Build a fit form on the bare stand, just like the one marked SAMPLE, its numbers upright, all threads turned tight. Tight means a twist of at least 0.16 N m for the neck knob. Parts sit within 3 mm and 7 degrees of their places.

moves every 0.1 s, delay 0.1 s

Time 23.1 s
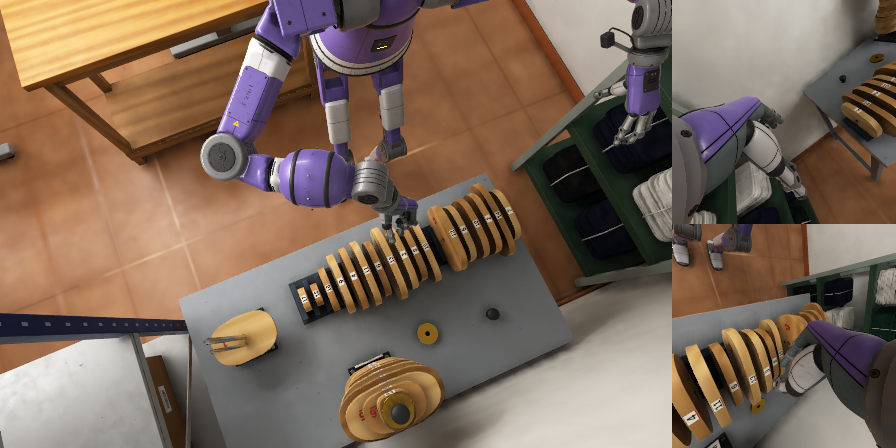C576 R542745303511576435567542561011t515528624i515565625m506543574r490540566e449701331 L654715364500600500470500596096t515512623i521394624m504394625r487393622e642661462

R557499515515512494500
R555498514514511494500e548510492
R556499514514511494500e548508495
R557500515514511494500e548508499
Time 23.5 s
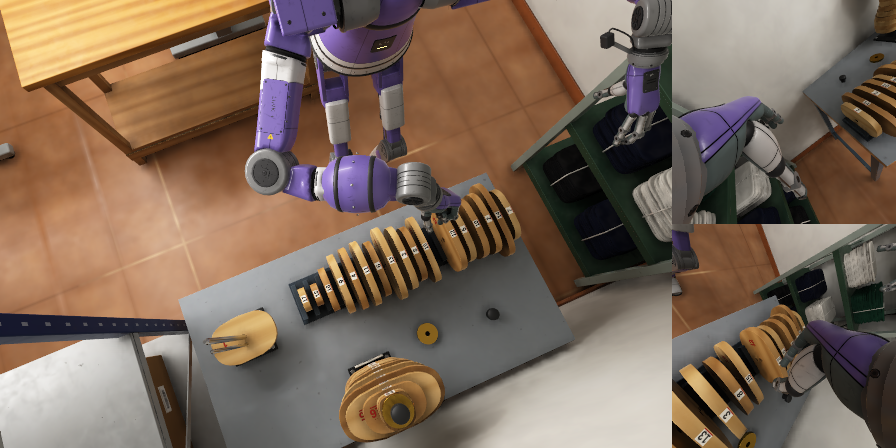C576 R565745310508587451579524556011t515528624i515565625m506543574r490540566e470707327 L654715364500600500470500596096t515512623i521394624m504394625r487393622e642661462

R556501514514510494500
R554503513513510494500e545505504
R554505513512510494500e543503506
R548509511510508495500e538503508
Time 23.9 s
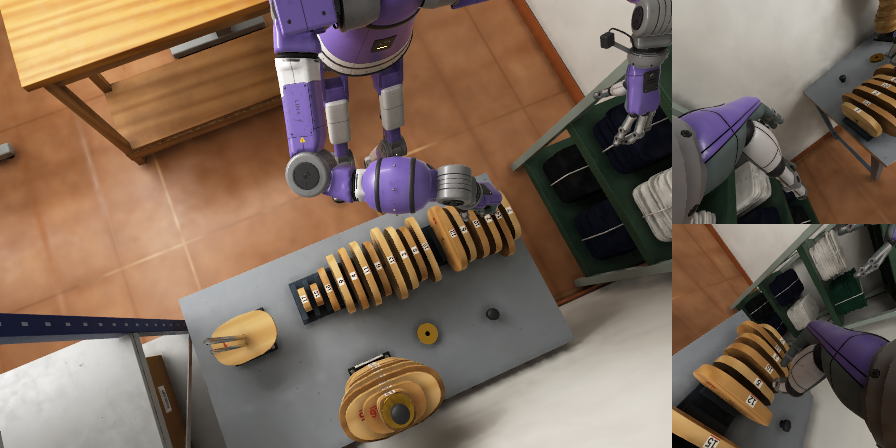C576 R588746317508595469588508546011t515528624i515565625m506543574r490540566e490709327 L654715364500600500470500596096t515512623i521394624m504394625r487393622e642661462

R532513506506505496500
R517514502503503498500
R505508499
R501503499500500499500
